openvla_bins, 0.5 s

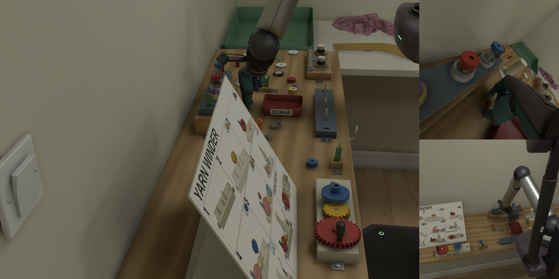R 106 -109 1553, 3 87 49, -19 -47 86, 11, tips 15 28 124, 15 64 125, 6 44 69, -10 40 61, -21 40 55. Base. Camera 673, -3 -88 -48

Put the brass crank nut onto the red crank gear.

128 115 118 128 128 128 0 128 128 128 128 128 128 128 128 125 128 128 126 128 128 126 128 128 128
